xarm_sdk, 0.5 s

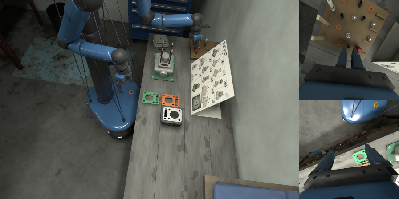R 217 -222 136, 10 0 -99, 0 100 0, 94. L 510 355 80, 22 12 -97, 51 -86 0, 17. Base. Camera 515 -788 1046, -12 50 -86, 93 37 8
right.set_servo_cartesian([217.3, -221.9, 136.4, 180.0, 5.9, 180.0])
right.set_gripper_position(850)
left.set_servo_cartesian([510.2, 355.3, 80.3, 179.9, -14.4, 30.4])
left.set_gripper_position(158)
base.move(0.0, 0.0, 0.0)

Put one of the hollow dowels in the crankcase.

right.set_servo_cartesian([217.2, -222.0, 136.3, 180.0, 5.9, 179.9])
left.set_servo_cartesian([508.6, 355.3, 48.0, 180.1, -14.7, 30.4])
